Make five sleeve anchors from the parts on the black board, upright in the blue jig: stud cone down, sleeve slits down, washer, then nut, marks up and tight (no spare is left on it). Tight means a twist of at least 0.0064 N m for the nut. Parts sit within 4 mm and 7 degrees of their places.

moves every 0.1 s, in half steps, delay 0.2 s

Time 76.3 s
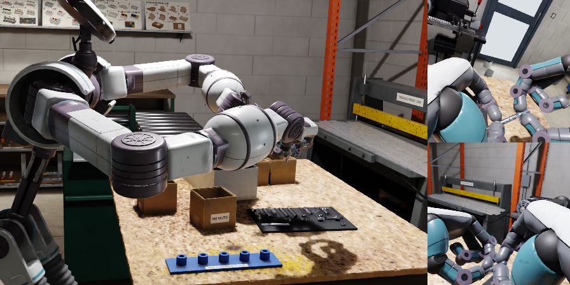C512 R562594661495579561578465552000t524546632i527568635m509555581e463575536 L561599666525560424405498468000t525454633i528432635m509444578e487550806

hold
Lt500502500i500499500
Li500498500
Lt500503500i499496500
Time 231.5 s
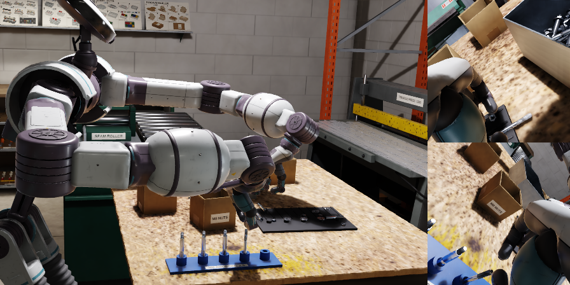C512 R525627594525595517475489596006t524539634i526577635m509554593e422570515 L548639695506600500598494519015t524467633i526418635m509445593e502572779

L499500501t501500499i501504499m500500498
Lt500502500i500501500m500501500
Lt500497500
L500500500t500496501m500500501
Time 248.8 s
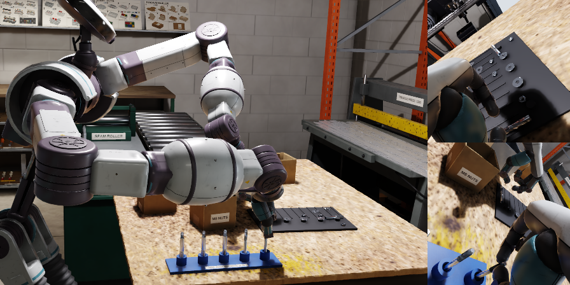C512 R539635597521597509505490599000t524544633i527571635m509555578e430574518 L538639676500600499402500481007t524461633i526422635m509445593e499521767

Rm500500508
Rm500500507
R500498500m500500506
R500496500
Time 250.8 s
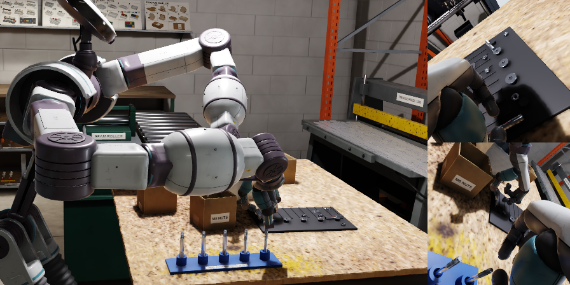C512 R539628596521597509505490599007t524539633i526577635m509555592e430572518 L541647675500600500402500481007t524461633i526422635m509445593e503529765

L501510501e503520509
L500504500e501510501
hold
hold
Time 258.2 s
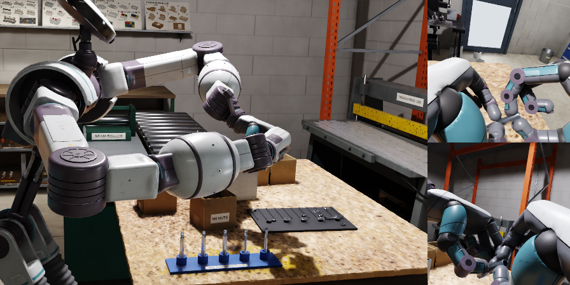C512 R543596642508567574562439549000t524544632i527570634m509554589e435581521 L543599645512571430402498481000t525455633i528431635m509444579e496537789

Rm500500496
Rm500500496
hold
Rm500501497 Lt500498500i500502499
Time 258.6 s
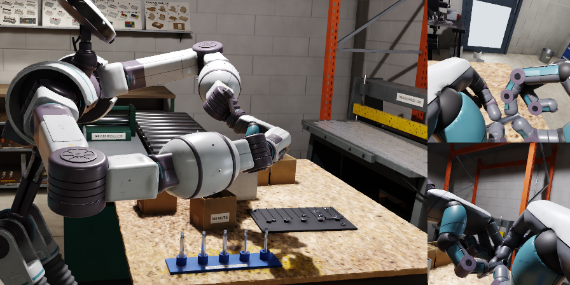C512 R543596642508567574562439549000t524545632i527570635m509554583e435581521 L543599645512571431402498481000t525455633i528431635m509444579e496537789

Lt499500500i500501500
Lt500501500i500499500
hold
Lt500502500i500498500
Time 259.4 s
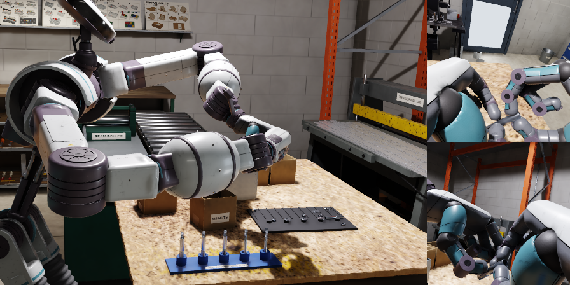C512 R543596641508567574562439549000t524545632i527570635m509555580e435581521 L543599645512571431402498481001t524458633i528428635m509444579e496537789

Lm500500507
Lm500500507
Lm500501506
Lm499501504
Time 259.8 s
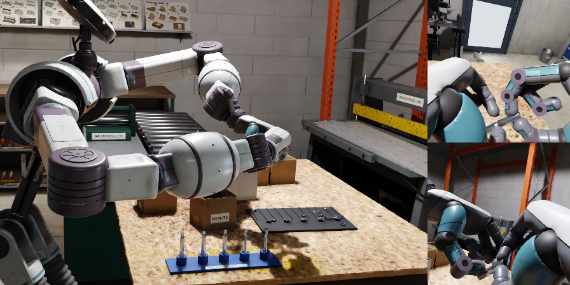C512 R543596641508567574562439549000t524545632i527570635m509555580e435581521 L543599645512571430402498481008t524461633i527422635m509445587e496537789

hold
L498490510m500500501
L496472525e482482525
R500502489 L493462554503500500500e465466547
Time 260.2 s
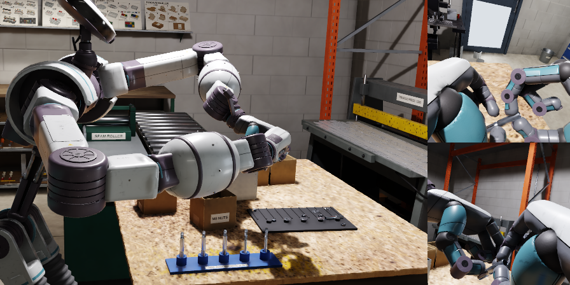C512 R544596641508567574562439549000t524545632i527570635m509555580e435581521 L543598646512571431402498481007t524461633i527422635m508446592e495537790

R501508469499498501500 L489464582507502499500e448464568
R498514445491494505500 L488476602511504500500e435464583
R491524423481486512500 L491494613517504503500e431470581
R487526408474478516500 L493498619520506503500e425474581
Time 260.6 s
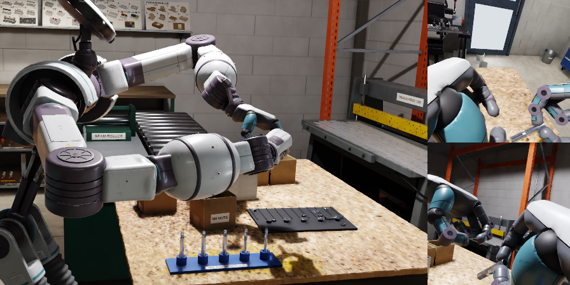C512 R543598635505569572562441552000t524545632i527570635m509555580e432580520 L541592662512574434402499482007t524461633i527422635m509446593e485530803

R485530399470474520500e500484497 L493502619521506505500e423478578
R483534398468474522500e513482502 L493506619521506505500e423484573
R483532398465474522500 L493504619521506505500e420488570
R482528399465472522500 L492502620521506502500e419496565
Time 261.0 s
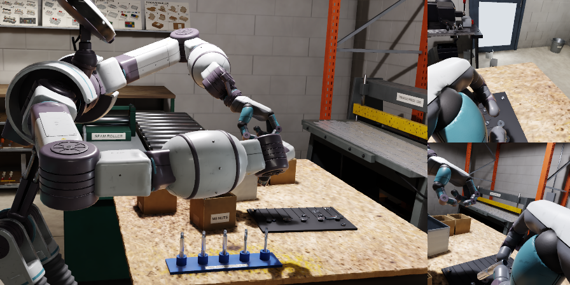C512 R539605614485581557558460571000t524545632i527570635m509555580e432576519 L539593687508583444401500485007t524461633i527422635m509446593e469526820

R482530405465472522500 L492504620521504502500e420502561
R485534423467474520500 L492506617523504504500e425512557
R493530446471478513500 L495500617523506504500e423512553
R497538470478484509500 L493506619521506505500e426534553
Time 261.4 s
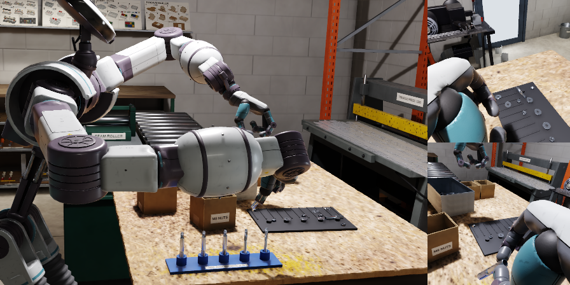C512 R534612594465588533547486587000t524545632i527570635m509555580e437573521 L537593713505590457401500489007t524461633i527422635m509446593e452527833

R499538490 L493504619521504502500e429548550
R499528499 L492506620521504502500e428544546
L491504619521506502500e429538539
R500502500 L491504616521506502500e432536533
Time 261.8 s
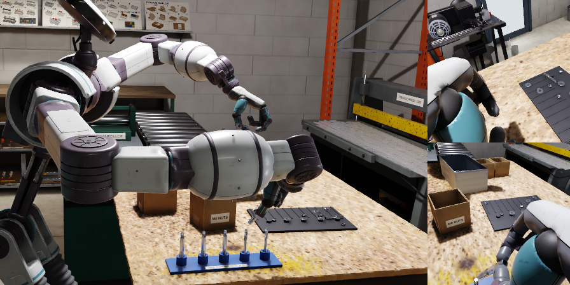C512 R533619589460589523541495591000t524545632i527570635m509555580e441574522 L536595739502595470400500492007t524461633i527422635m509446593e436536844

L492506617521504499500e438548528
L493508616520504501500
L493504616521504502500
L492504606520504501500
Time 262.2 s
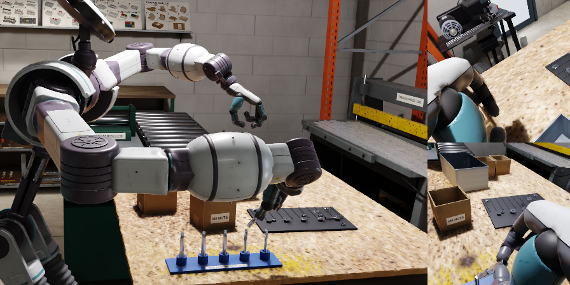C512 R533620589460589522541496591000t524545632i527570635m509555580e441575522 L534596765501599484400501496007t524461633i527422635m509446593e422546851

L493506589517504501500
L495502571514504500500
L497502552511502500500
L500502533507500502500
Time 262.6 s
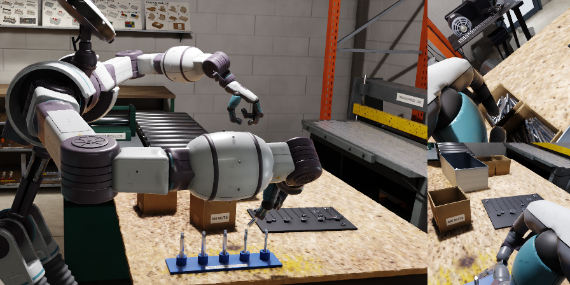C512 R533620590460589522541496591000t524545632i527570635m509555580e441574522 L532597785501600496400501500007t524461633i527422635m509446593e412552854

hold
L500500503
hold
hold
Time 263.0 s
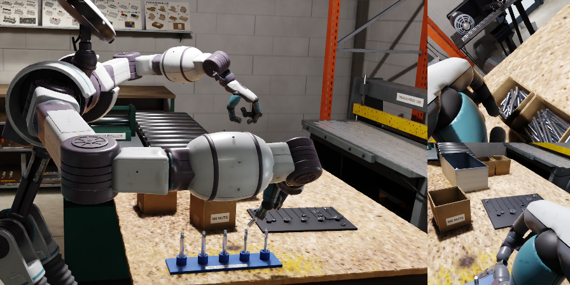C512 R533620589460589522541496591000t524545632i527570635m509555580e441574522 L532598789500600499400500500007t524461633i527422635m509446593e411553854

R500502500
R497506500503504503500
R496510501506506503500
R497510500
R497510500501500501500
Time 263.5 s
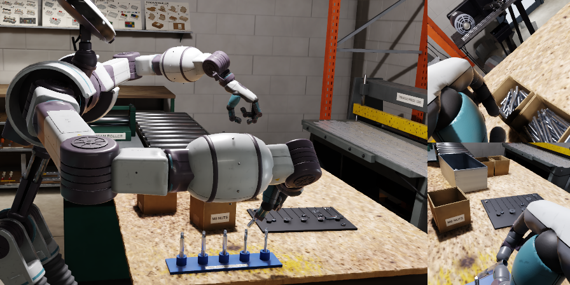C512 R533621590459588525543494590000t524545632i527570635m509555580e440575522 L532598789500600499400500500007t524461633i527422635m509446593e411553854

hold
R499504501
R496502501
hold
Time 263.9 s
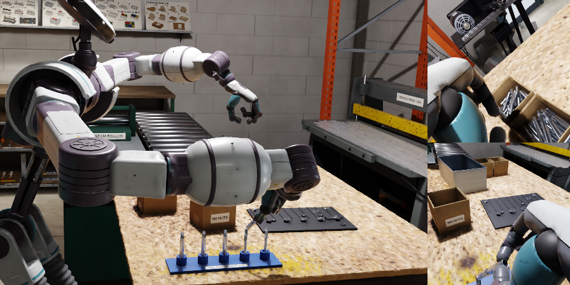C512 R532622590459587525543494590000t524545632i527570635m509555580e440575522 L532598789500600499400500500007t524461633i527422635m509446593e411553854

R496500501
hold
R494498503497500491500
R490494504494500479500
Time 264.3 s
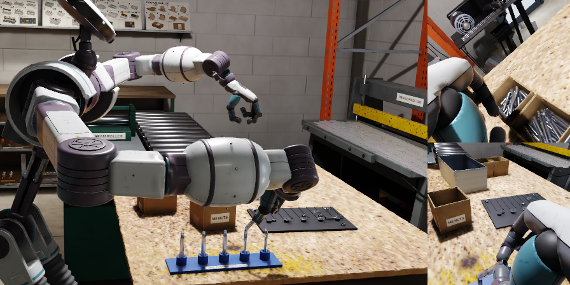C512 R532622590459587525543494590000t524545632i527570635m509555580e439575522 L532598789500600499400500500007t524461633i527422635m509446593e411553854

R486490505491500470500
R483488505490498469500
R483490505490498469500
R484494507490498469500
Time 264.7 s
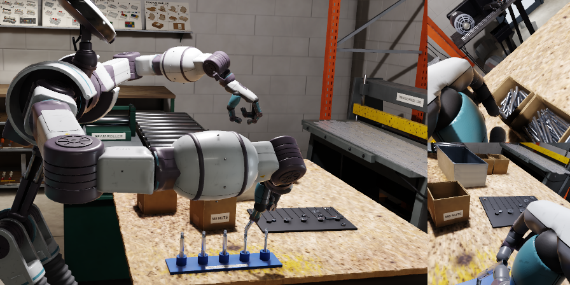C512 R530621591475595519541492591000t524545632i527570635m509555580e431573518 L532598789500600499400500500007t524461633i527422635m509446593e411553854

R484496507490500469500
R484498507490500469500
R483498505490498469500
R483498505488498470500
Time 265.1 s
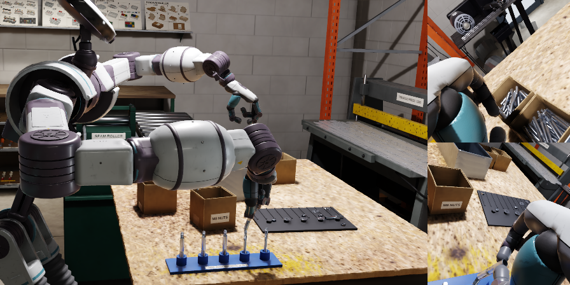C512 R527621592498599511538491592000t524545632i527570635m509555580e420570515 L532598789500600499400500500007t524461633i527422635m509446593e411553854

R484498507488498470500
R489502505494498479500
R496504501
R501506499
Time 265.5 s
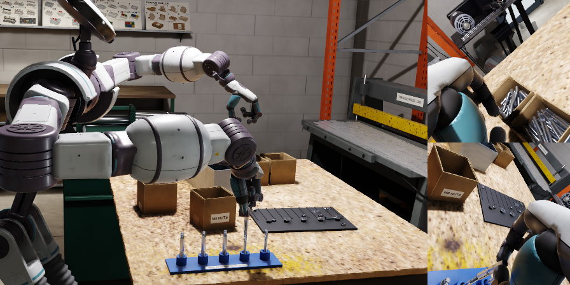C512 R525620593517598503535491593000t524545632i527570635m509555580e411567512 L532598789500600499400500500007t524461633i527422635m509446593e411553854

R504508499500500500500
R501508499t502507497m500501499
R500508500
R499510501
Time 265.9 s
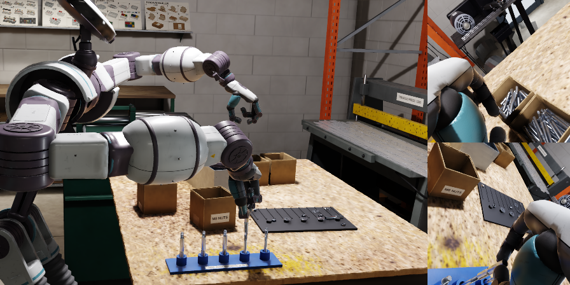C512 R526622593518598503535490593000t524545632i527570635m509556579e411567512 L532598789500600499400500500007t524461633i527422635m509446593e411553854

R499512501
R500512500
R501512499
R500512500
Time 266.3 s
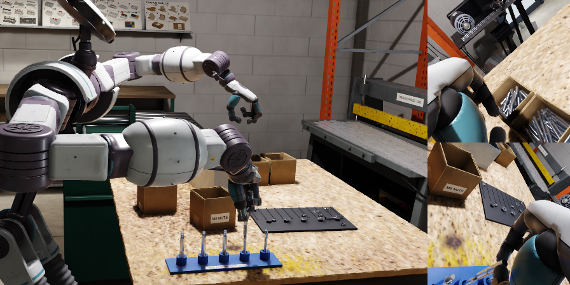C512 R525624593518598503535490593000t525545632i527570635m509556579e411567512 L532598789500600499400500500007t524461633i527422635m509446593e411553854

R500512500
R500510500
R500510500
R500512500
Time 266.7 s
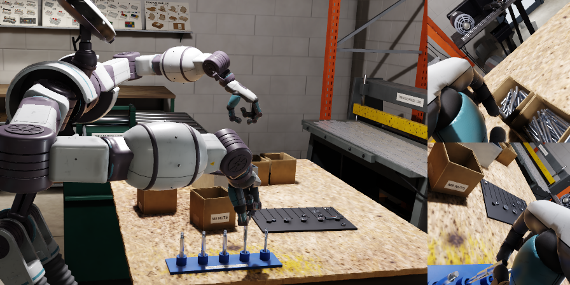C512 R525627593518598503535490593000t525545632i527570635m509556579e411568512 L532598789500600499400500500007t524461633i527422635m509446593e411553854

R500512500
R500512500
R500512500
R499512501
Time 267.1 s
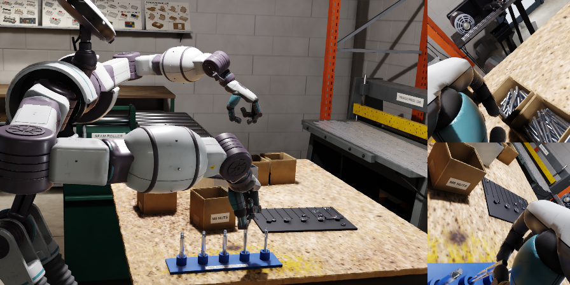C512 R525629593518598503535490593000t525545632i527570635m509556579e411568513 L532598789500600499400500500007t524461633i527422635m509446593e411553854

R500512500
R500512500
R500512500
R500510500
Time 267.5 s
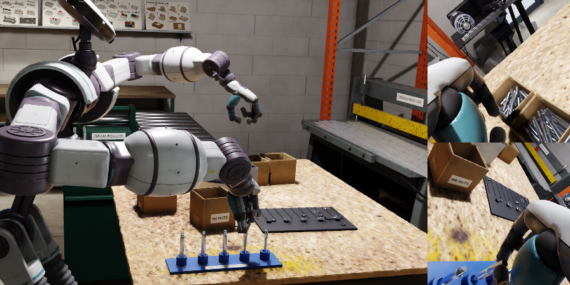C512 R525631593518598503535490593000t525545632i527570635m509556579e412568513 L532598789500600499400500500007t524461633i527422635m509446593e411553854

R499510499
R499512499
R500512500
R500512500
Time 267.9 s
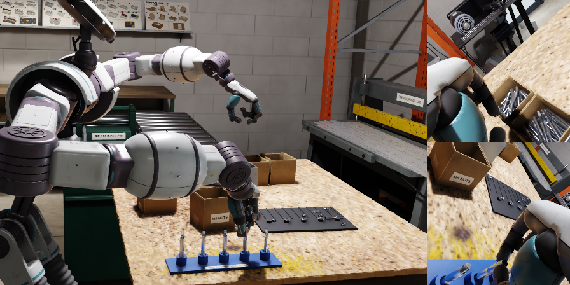C512 R525634593518598503535490593000t525545632i527570635m509556579e412569513 L532598789500600499400500500007t524461633i527422635m509446593e411553854

R500512500
R500512500
R500512500
R500508500
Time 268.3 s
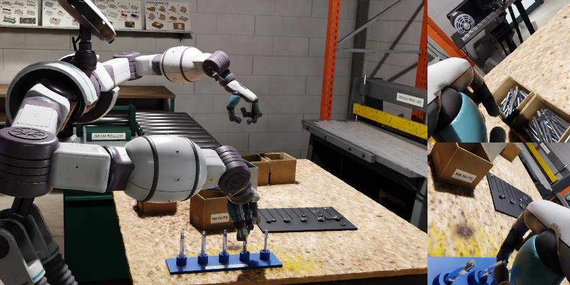C512 R525637593518598504535490593000t525545632i527570635m509556579e412570513 L532598789500600499400500500007t524461633i527422635m509446593e411553854

hold
hold
Rt501504499i501495498 L515504481500506500500
Rt500501500i500499500 L531508457500514500500e541472489
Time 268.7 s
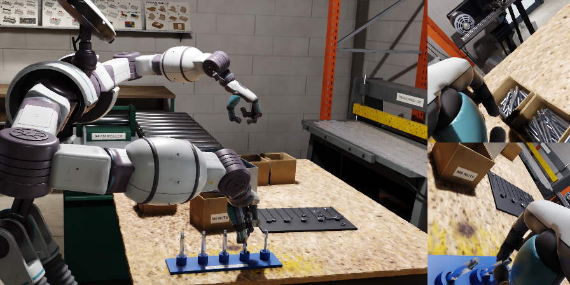C512 R525638593518598503535490593000t525545632i527570635m509556579e412570513 L532598789500600499400500500007t524461633i527422635m509446593e411553854

Rt500499500i500501500 L549514432500522500500e564456481
R503500497 L562518417500526500500
R501498499t500499499i500501499 L568520406501528501500
R501488499 L571518403500530500500
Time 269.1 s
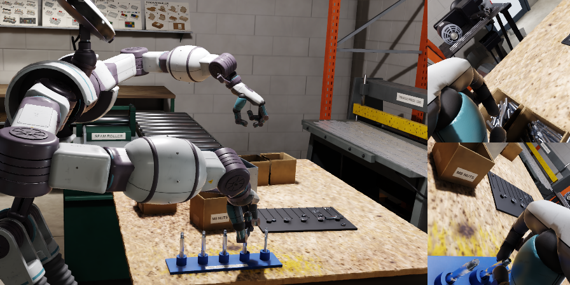C512 R525638593518598503535490593001t524543633i527572636m509556579e412570513 L541600777499600499401500514007t524461633i527422635m509446593e424545850

R499480501t500496500i499504500 L570520402500532500500e602462451
R499472501t500495500i499504500 L570520402500532500500e602468445
R500472500t500497500m500500501 L570518402499532499500e601478441
R500480500t500500501i500502500m500499506 L571522400497530500500e600488437
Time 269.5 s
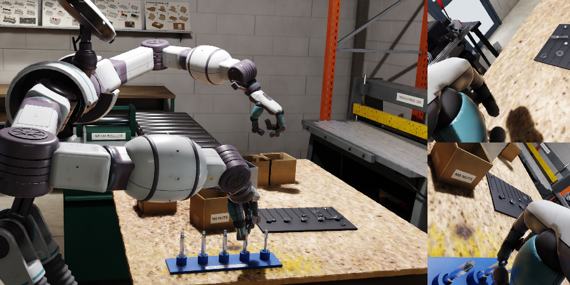C512 R525633593518598503535490593006t524540632i527575635m509556579e412569513 L556604756498600501407498536007t524461633i527422635m509446593e446537840

R500486500m500498509e499492499 L572520402499530499500e597496431
Rm500498509 L572522402500532500500e597504425
Rm500500507 L571518400499532499500e592510422
Rm500500505 L570522402499530499500
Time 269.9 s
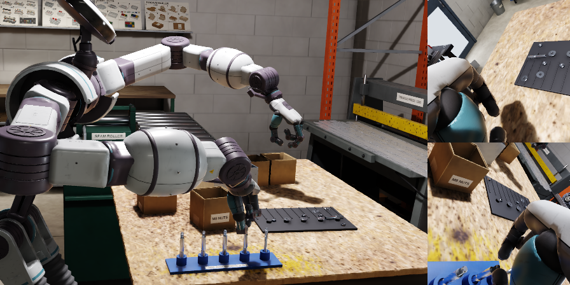C512 R525630593518598503535490593006t524540633i526577635m509554587e411568512 L571608735498600502417497556007t524461633i527422635m509446593e467535825

L570522402500530500500
L570524402500530500500
L571520400500532497500e579538403
L572522402500532497500e574538395
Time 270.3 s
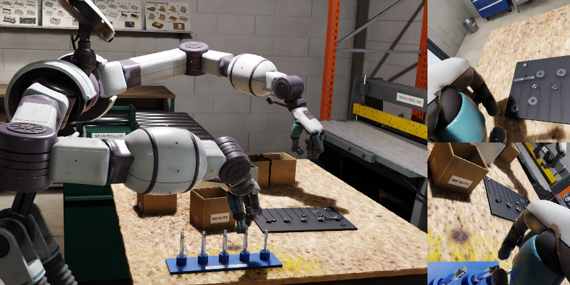C512 R525631593518598503535490593006t524540633i527577635m509554592e411567513 L586613714497600502432496573007t524461633i527422635m509446593e486542806

L570526402501532499500e572550386
L567528404500530500500e565554379
L558552416500530500500e555560377
L553564428501530499500
